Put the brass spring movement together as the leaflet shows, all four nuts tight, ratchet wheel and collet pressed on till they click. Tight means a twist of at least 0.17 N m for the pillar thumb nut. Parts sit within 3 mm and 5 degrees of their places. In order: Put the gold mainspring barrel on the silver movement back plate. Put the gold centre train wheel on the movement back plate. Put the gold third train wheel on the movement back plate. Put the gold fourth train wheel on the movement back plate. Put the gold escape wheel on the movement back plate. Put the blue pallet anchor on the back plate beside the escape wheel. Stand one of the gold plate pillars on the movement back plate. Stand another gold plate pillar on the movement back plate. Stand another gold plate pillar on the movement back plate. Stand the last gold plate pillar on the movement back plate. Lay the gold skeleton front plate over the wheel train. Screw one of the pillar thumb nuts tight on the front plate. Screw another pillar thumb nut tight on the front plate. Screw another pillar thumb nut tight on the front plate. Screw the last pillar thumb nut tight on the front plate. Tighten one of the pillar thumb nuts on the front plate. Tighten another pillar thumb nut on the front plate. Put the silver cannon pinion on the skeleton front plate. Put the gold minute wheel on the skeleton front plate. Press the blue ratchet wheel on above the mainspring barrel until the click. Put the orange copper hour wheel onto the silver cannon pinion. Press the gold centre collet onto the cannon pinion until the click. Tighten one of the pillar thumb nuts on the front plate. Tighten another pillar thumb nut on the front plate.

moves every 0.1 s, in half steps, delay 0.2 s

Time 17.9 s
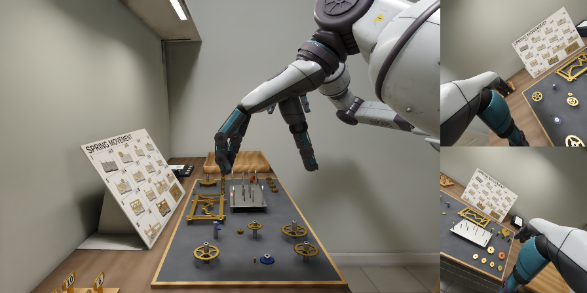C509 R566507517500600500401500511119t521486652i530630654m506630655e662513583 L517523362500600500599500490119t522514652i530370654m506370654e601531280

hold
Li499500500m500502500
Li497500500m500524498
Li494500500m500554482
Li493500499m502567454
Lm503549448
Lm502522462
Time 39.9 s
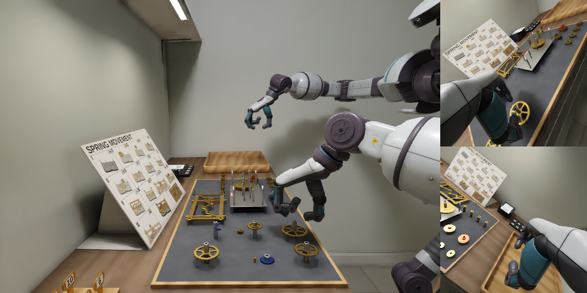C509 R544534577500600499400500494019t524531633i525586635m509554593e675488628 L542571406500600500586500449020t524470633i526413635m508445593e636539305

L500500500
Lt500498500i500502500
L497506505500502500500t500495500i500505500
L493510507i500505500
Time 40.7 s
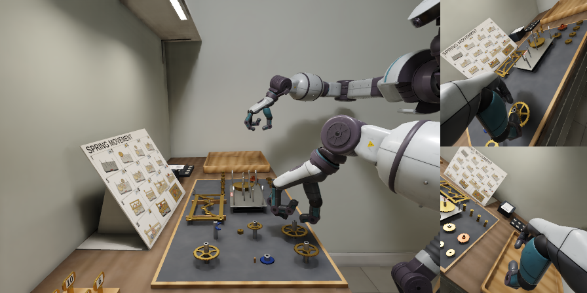C509 R544534577500600500400500494019t524531633i525586635m509554593e675488628 L541573407500600500585500448013t524466634i526418635m508445593e635540306

L500516500t500497500i500505500
L500510500t500497500i500505500
L500504500t500496500i501505500
Lt500496500i501505500
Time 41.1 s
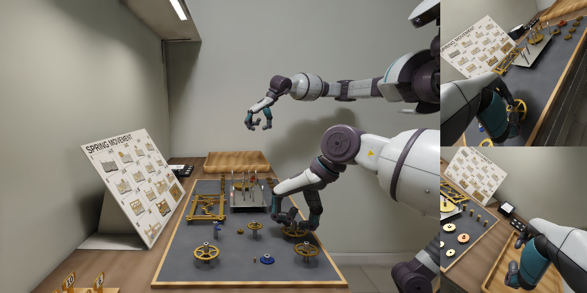C509 R545534577500600500400500494019t524531633i525586635m509554593e675488628 L541578407500600500585500448007t524463634i527425636m508445593e636541306

Lt500496500i501505500
Lt500496500i500505500
Lt500500499i500501499
Lt500496497i500504497m500500498
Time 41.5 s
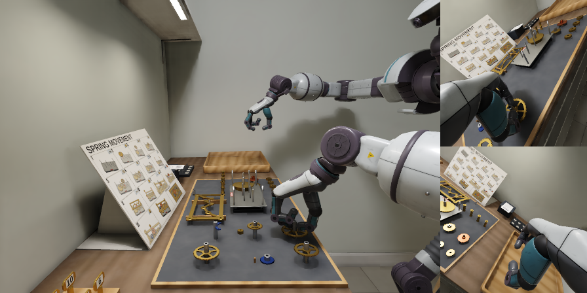C509 R544534577500600500400500494019t524531633i525586635m509554593e675488628 L541578407500600500585500448001t524459634i528430636m508445593e636541306

Lt501492495i502508495m500501496
Lt501489495i502510495
L500488500m500500496
L500474500t502490496i502511495m500500496
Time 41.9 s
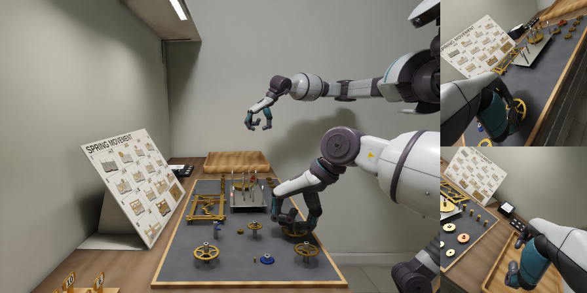C509 R544534577500600500400500494019t524531633i525586635m509554593e675488628 L540578407500600500585500448000t524458632i528432635m508446590e636541306

L501454504i502511494m500500496
L498440512500498500500t501494498i501508496m500500496
L487438540500496500500t501495499i500506497m500500496
L479446570500492498500m500500496
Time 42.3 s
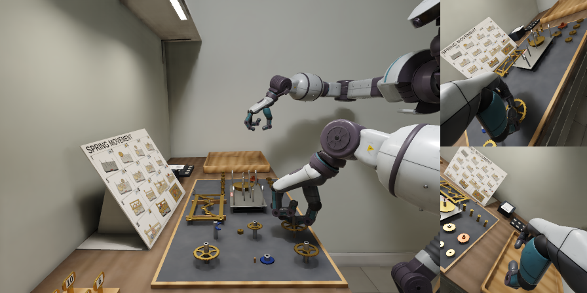C509 R544534577500600500400500494019t524531633i525586635m509554593e675488628 L540571408500600500586500448000t524457632i529432636m508446585e633539306

L472456589498490498500t502494498i501507496m500500496
L471464595498490500500t502493497
L471466597500490500500t502492496i502508495m500499498
L473466597500490500500t502491496i502509495e415512587
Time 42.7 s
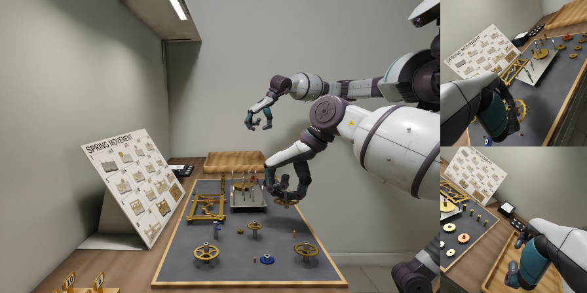C509 R544534577500600500400500494019t524531633i525586635m509554593e675488628 L536560423500600500588500453000t524457633i528432636m508446580e615545321

L473466595500490502500m500499499
L473466595498490502500t502490496i501510494
R500500500500500500500 L471468595498490500500
L471466595500490500500
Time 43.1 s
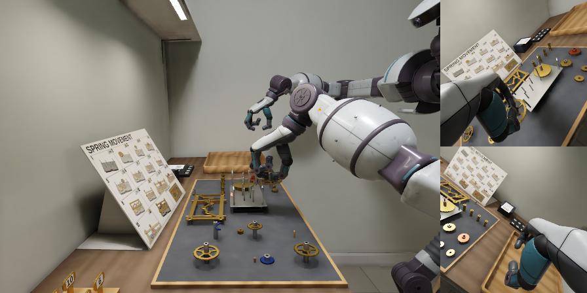C509 R544534577500600500400500494019t524531633i525586635m509554593e675488628 L531554441500600500591500459000t524457633i528432635m508445579e602547335

L473466595500490502500
R500500500 L475470592500490502500e444482591
L476486586500492502500e457484581
L478506574500492502500
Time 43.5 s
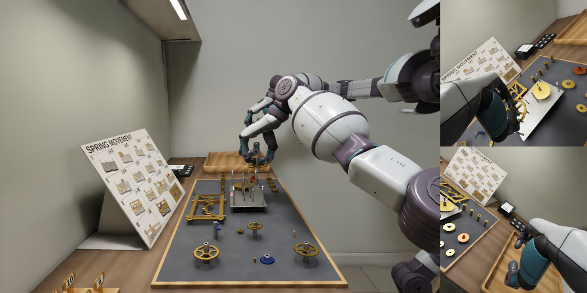C509 R544534577500600500400500494019t524531633i525586635m509554593e675488628 L524546464501600500595499468000t524457633i527432635m508445579e584545362

L488522544
L496528515
L500518498
Lt502494498i502507496
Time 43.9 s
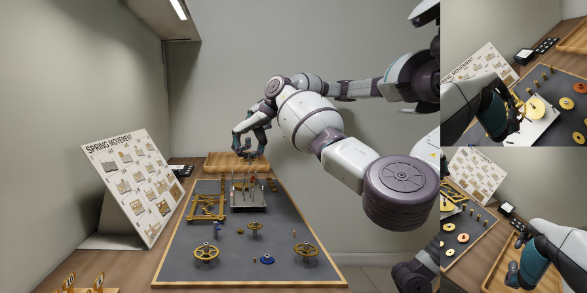C509 R544534577500600500400500494019t524531633i525586635m509554593e675488628 L520548477501600500596499472000t524457633i527432635m508445579e581545372

Lt502496499i501505497
hold
Lt501496499
L500500500
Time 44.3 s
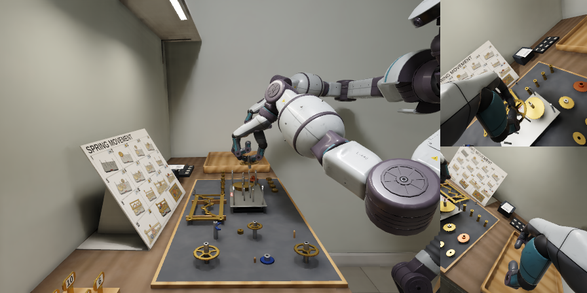C509 R544534577500600500400500494019t524531633i525586635m509554593e675488628 L520549476500600500596500472000t524457633i528432635m508445579e582546371

hold
hold
hold
L502502500501500504500
